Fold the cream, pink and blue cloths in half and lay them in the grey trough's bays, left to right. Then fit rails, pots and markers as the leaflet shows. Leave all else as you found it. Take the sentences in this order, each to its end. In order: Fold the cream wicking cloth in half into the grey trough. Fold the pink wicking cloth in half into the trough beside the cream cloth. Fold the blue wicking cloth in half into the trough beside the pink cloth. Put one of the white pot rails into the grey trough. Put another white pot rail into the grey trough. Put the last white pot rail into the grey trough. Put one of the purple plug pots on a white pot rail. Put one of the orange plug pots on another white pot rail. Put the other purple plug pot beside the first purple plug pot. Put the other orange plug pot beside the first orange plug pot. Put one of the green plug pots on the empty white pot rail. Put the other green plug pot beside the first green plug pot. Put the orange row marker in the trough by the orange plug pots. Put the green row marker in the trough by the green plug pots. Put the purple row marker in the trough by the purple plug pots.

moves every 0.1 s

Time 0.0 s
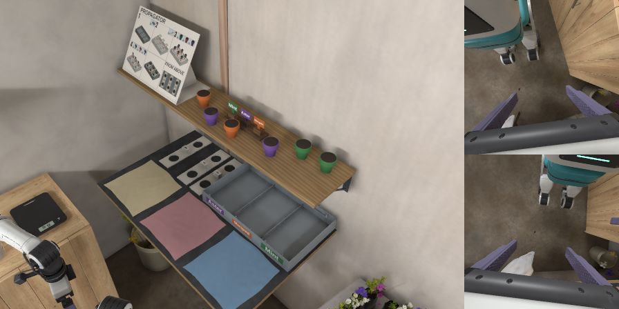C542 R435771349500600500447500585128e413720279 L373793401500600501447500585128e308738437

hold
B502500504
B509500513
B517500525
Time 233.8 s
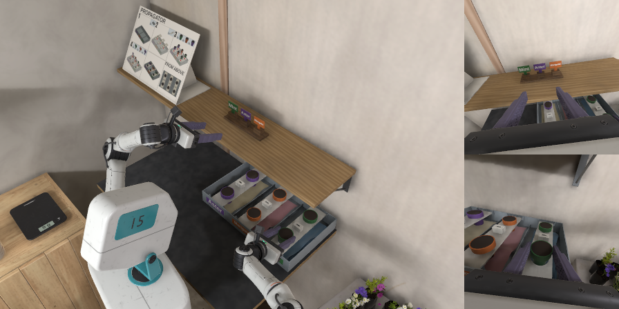C542 R548798471562543566573500432057e535742362 L482715521566543562568500427076e394734518

R500508500e502505502
R500506500e502505502
R501505500e501503502
R500504500
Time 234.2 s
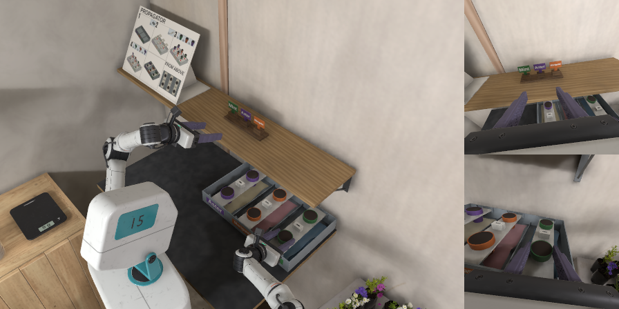C542 R549801471561543566574500432057e536743363 L482715521566543562568500427076e394734518

R500503500
hold
R500501499
hold
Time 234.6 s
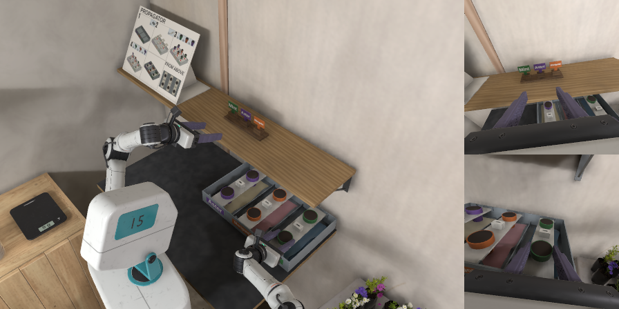C542 R548802470561542567574500432057e536744363 L482715521566543562568500427076e394734518

R500501500
hold
hold
R500501500500501500519
hold
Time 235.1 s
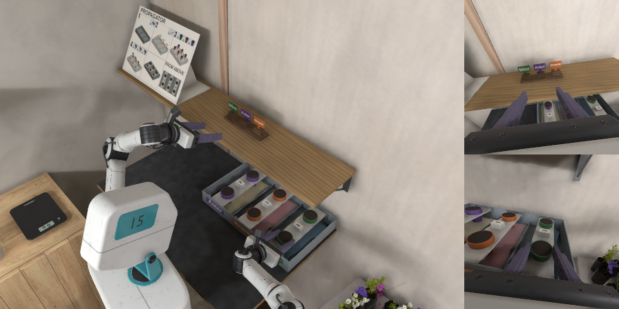C542 R548802470562542566573500432057e536744363 L482715521566543562568500427076e394734518

R500500500
hold
hold
hold
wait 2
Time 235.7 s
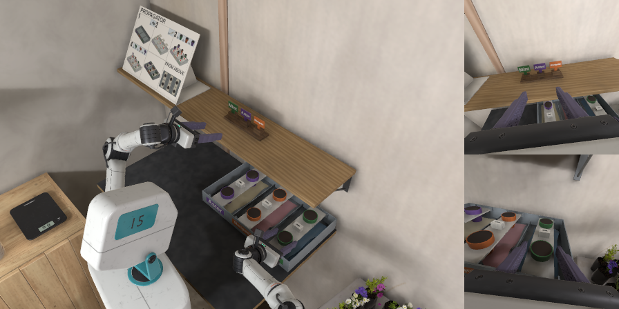C542 R548802470562542566573500432076e536744363 L482715521566543562568500427076e394734518

R499496499
R497493497
R495490495
R495488495500499500500
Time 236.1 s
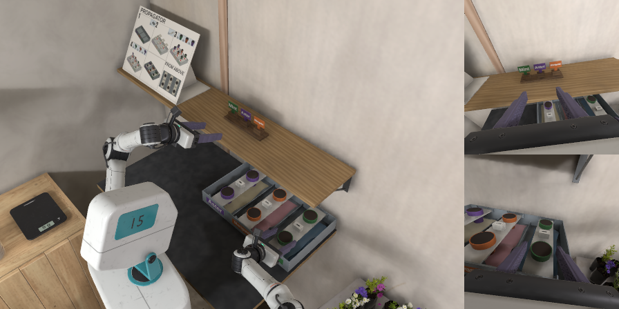C542 R547799469562542566573500432076e536743362 L482715521566543562568500427076e394734518

R497485492499498501500
R500482487498496502500e495488474
R506480480497493503500e494489457
R510481474496490503500e492494445
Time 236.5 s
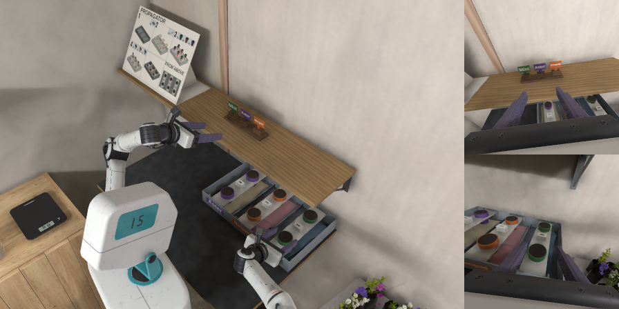C542 R548792463557546569577500436076e534738350 L482715521566543561568500427076e394734518

R514486472496488503500
R516493473496487503500
R518497472496487503500
R520499471496486502500e492520457
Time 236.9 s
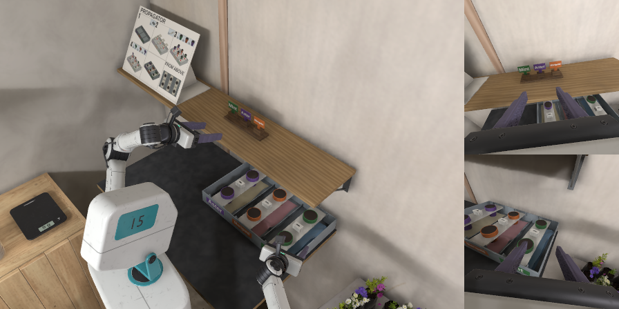C542 R554788451541552575588500452076e530741326 L482715521566543561568500427076e394734518

R520500472497486501500e494525464
R521501473498487500500e495528471
R522501472497486500500e498532478
R523501470497485500500e499531483
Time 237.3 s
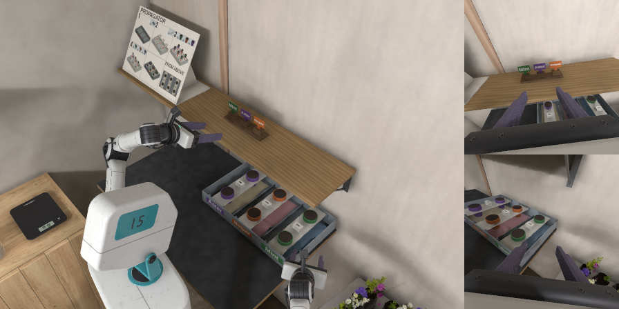C542 R564788439524555580596500471076e528754312 L482715521566543562568500427076e394734518

R522501470498485500500
R521500472498486500500
R514500481499490500500
R505500492
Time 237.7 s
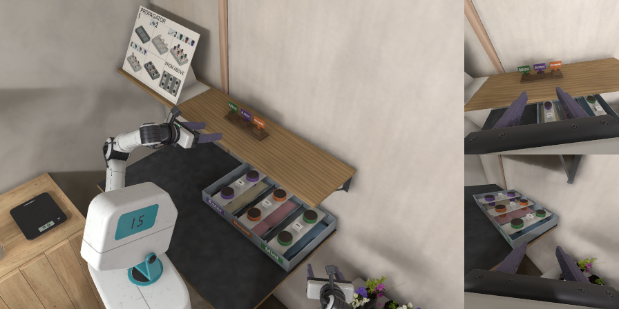C542 R573788428509557582599500489076e528761309 L482715521566543562568500427076e394734518

R500500499
hold
hold
hold
hold
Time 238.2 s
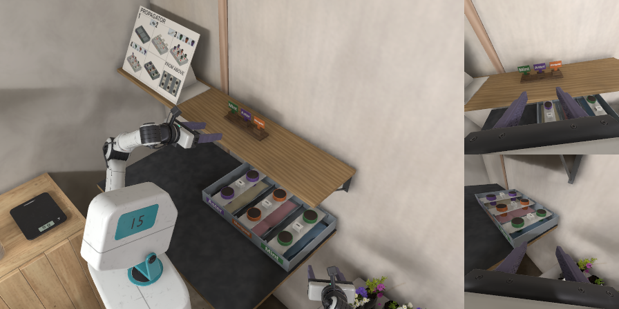C542 R573788427507557582600500491076e528761309 L482715521566543562568500427076e394734518

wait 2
L502500500500500500495
L513500500
L524501499
L531502500501500500500
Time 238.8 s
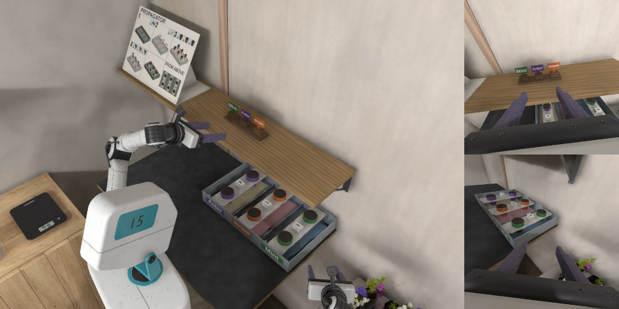C542 R573788427507557582600500491076e528761309 L487715521566543561568500427076e398733518

L532502501
R500500500500499500500 L532502503501500499495
L532501505
L531502507500501500495
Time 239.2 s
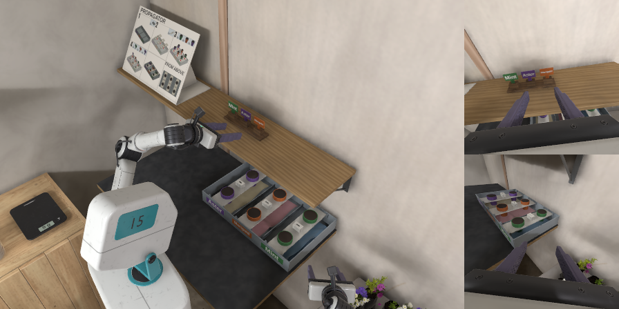C542 R573788427507557582600500492076e528761309 L501716523566542562568500427066e407732516

L529502510
L527503513501500499500
L526503513
L522502513
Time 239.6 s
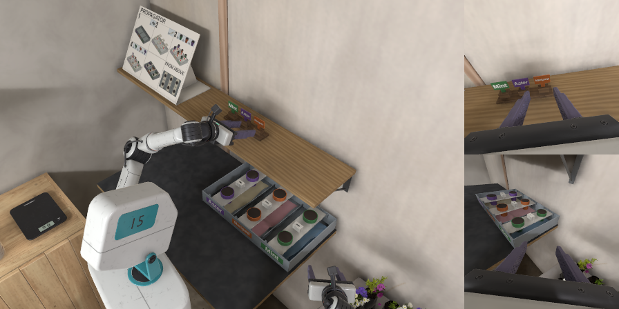C542 R573788427507557582600500492076e528761309 L514717528566542562568501427061e415732515

L517501512
L513501511500500500497
L510501509
L508500507
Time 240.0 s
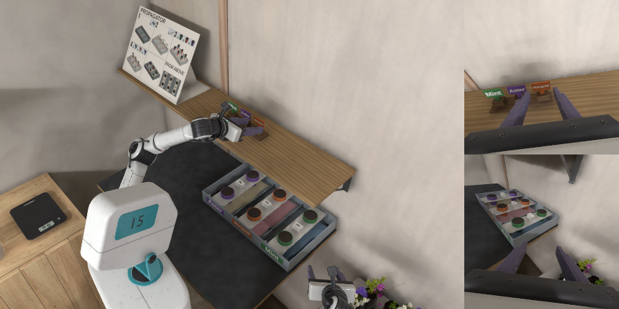C542 R573788427507557582600500492076e528761309 L520718533566543562568501427061e419733514

L505500505
L503500503
hold
hold
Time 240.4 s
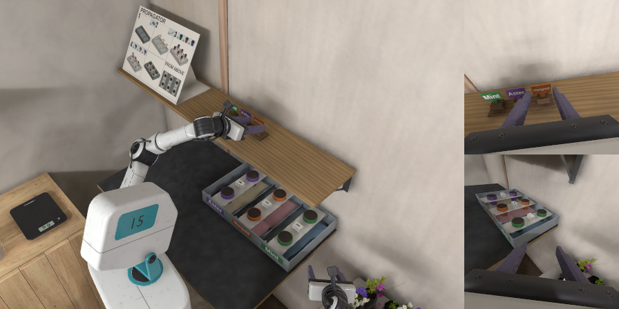C542 R573788427507557582600500492076e528761309 L522718534566542562568501427058e420733514

hold
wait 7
L502500502
L504500504
L506500505
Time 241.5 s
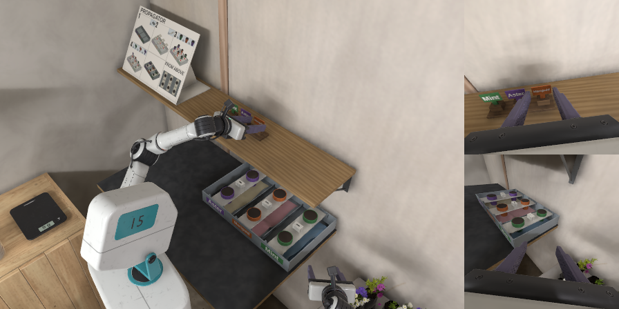C542 R573788427507557582600500492076e528761309 L523718535566542562568500427058e420733514

L506500506
L506500505
L505500504
L503500503
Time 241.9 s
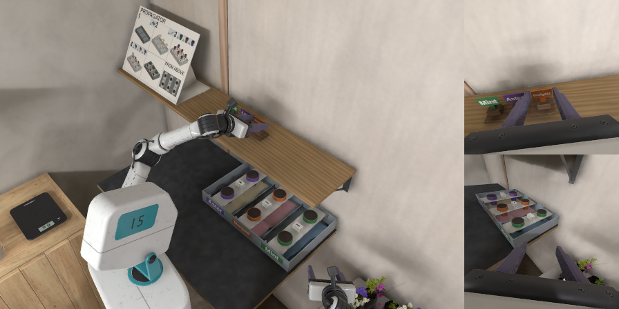C542 R573788427507557582600500492076e528761309 L525718537566543562568500427058e422733513

L502500502
hold
hold
hold
L500500500500500499496
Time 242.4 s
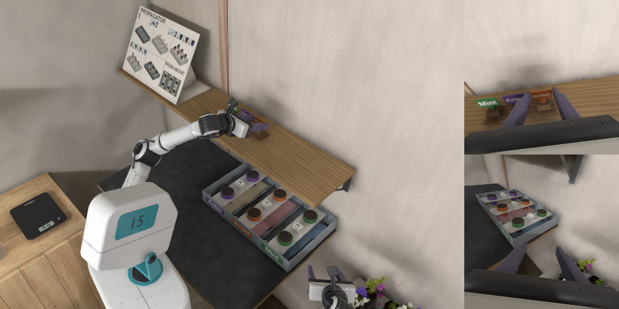C542 R573788427507557582600500492076e528761309 L526718538566542562568501427058e422734513

hold
hold
hold
hold
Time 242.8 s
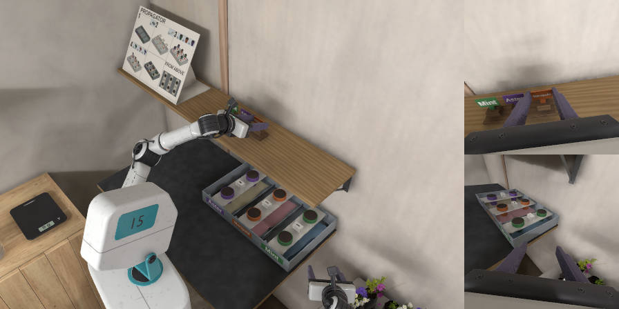C542 R573788427507557582600500492076e528761309 L526718538567542562568500427054e422734513

L500500500500500500496
hold
L500500500500500500496
hold
L500500500500500500496
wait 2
L500497500
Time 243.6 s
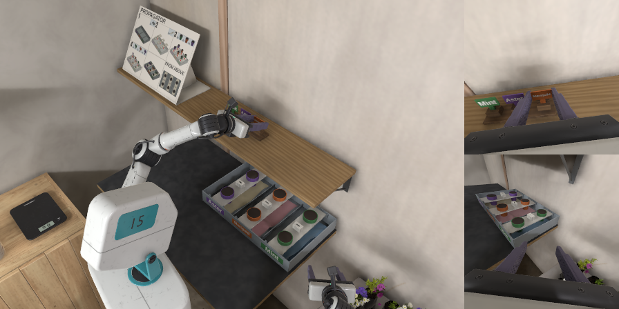C542 R573788427507557582600500492076e528761309 L526718538566542562568500427051e422734513

L500494500e499494496
L500490499
L500487500
L500486500
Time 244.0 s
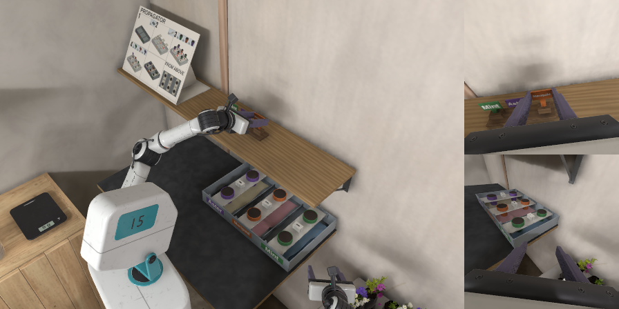C542 R573788427507557582600500492076e528761309 L526713538566542562568500427051e423731511

L500486500
L500489500
L500492500
L500496500
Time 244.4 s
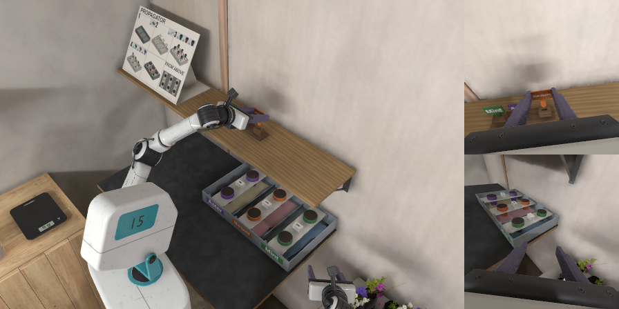C542 R573788427507557582600500492076e528761309 L526709538566542562568500427051e424729508

hold
hold
L487500489
L474500476
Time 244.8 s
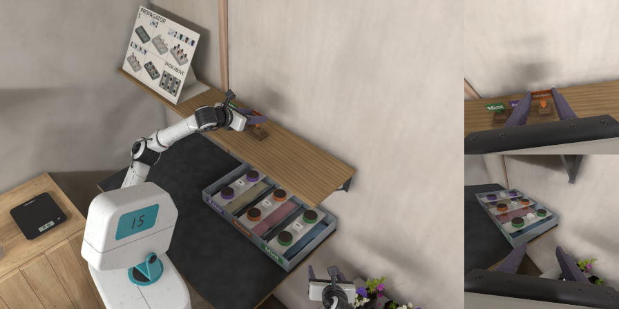C542 R573788427507557582600500492076e528761309 L522709534567541562568500427051e422729509

L468500471
L469501471
L471502472
L472502474499500502500
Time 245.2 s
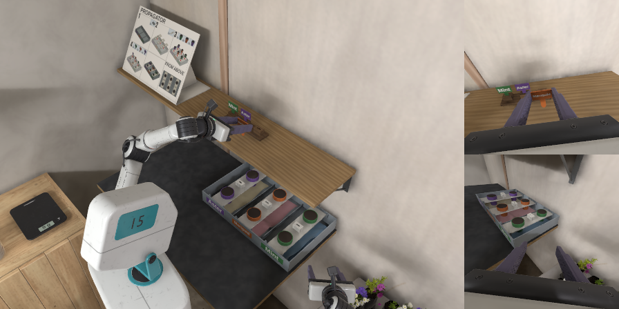C542 R573788427507557582600500492076e528761309 L509709522567541562568500427051e414728512

L475501477
L480503480
L486509483
L492516485
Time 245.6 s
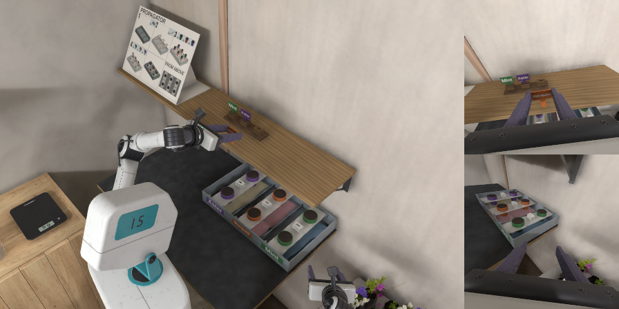C542 R573788427507557582600500492076e528761309 L501711514567542562568500427051e410727512

L497531484
L500542482
L502540486e500509507
L503533490e501506505
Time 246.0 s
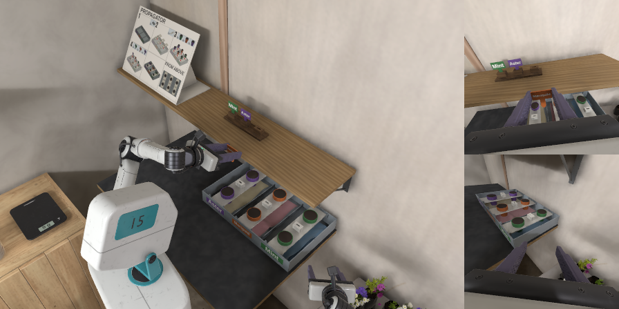C542 R573788427507557582600500492076e528761309 L501728507566542562568500427051e410731515

L504530491e504507504
L505530491e506508503
L508535490e509509503
L513540490e513510503
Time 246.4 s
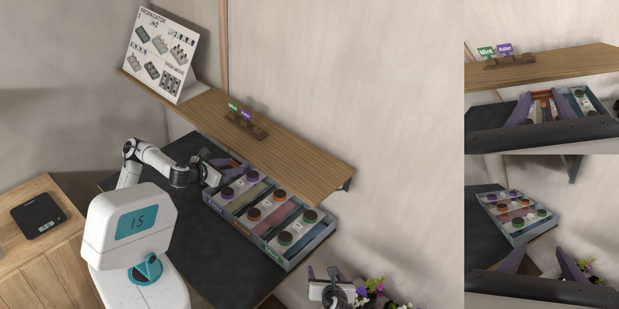C542 R573788427507557582600500492076e528761309 L504743502566542562568500427051e412734517

L519542493
L523542496
L525541499
L527538502
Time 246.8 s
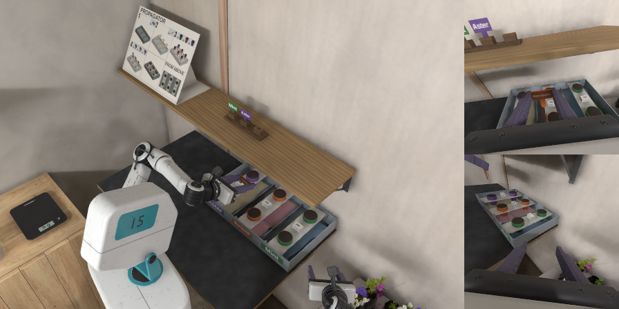C542 R573788427507557582600500492076e528761309 L514761501566542562568500427051e421741517

L526533505
L524528507
L523522510e510510500
L523518513e507508500
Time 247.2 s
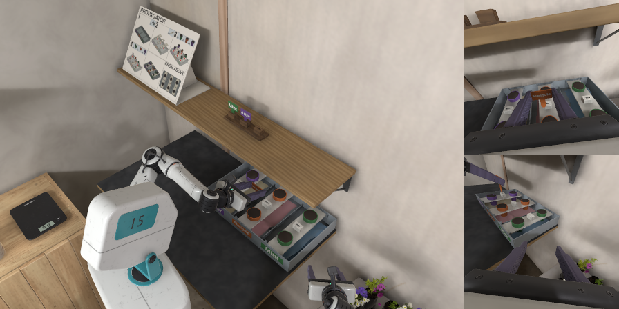C542 R573788427507557582600500492076e528761309 L525772505566542562568500427051e428747518

L523515515
L523514515
L519512513
L514511510
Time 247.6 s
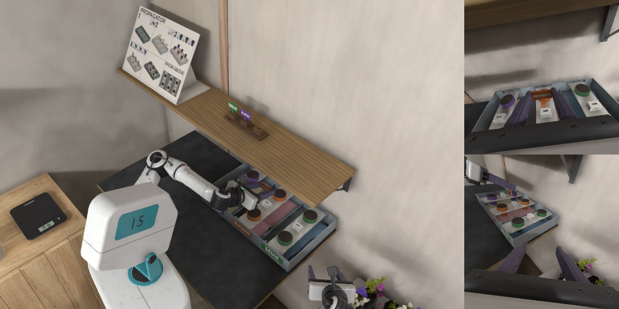C542 R573788427507557582600500492076e528761309 L534778511566543562568500427051e431751517

L508510506
L503510503
L501510501
L500509500
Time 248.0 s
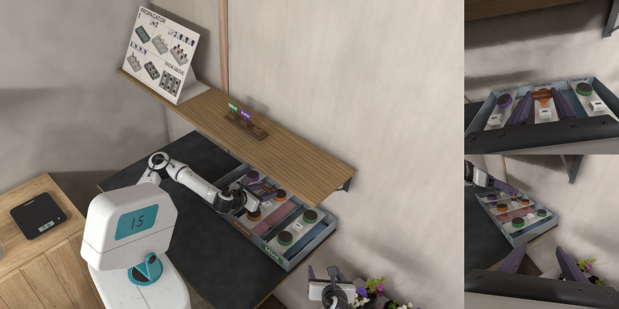C542 R573788427507557582600500492076e528761309 L536783512567542561568500426051e432754518

L499505500
L499501500
L500500500
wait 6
L500503499
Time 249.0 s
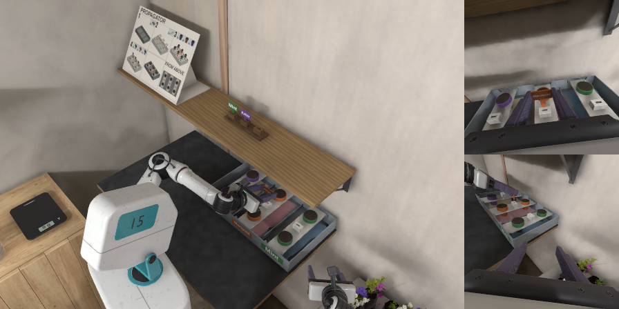C542 R573788427507557582600500492076e528761309 L536784512567543561568500426051e432754518

L499506499
L499507500
L500507500
hold
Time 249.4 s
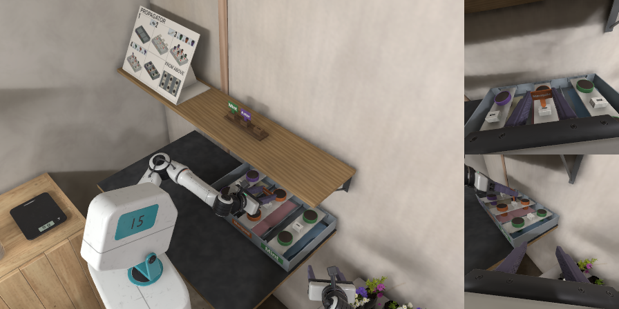C542 R573788427507557582600500492076e528761309 L536786512566542561568500427051e432756518

hold
hold
hold
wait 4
L500502500
